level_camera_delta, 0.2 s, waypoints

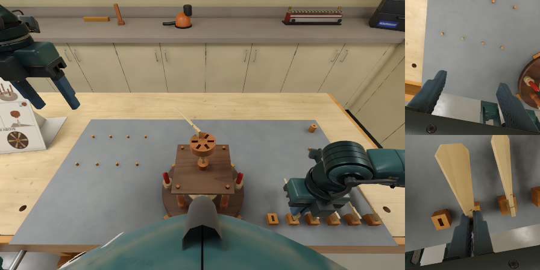R 246 459 161, 0 100 -3, 100 0 -3, 5. L -329 233 316, 0 100 0, 100 0 -1, 70. Base. Head 0 47. Camera 523, 0 73 68, 100 0 0

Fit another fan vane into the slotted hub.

R493476506500517500495 L500500500
